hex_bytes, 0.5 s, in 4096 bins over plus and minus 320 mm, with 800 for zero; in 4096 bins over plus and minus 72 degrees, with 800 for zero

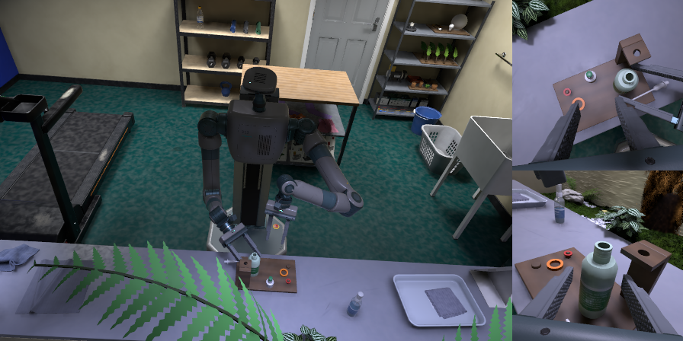R 74 1295 887, 64 37 -67, -72 0 -69, 77. L 167 1167 912, -9 94 -33, -96 0 27, 56. Base. Camera 1388, 5 65 76, 100 -7 0

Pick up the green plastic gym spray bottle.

7FE80185E8008008006608008008008008008008FF800800800
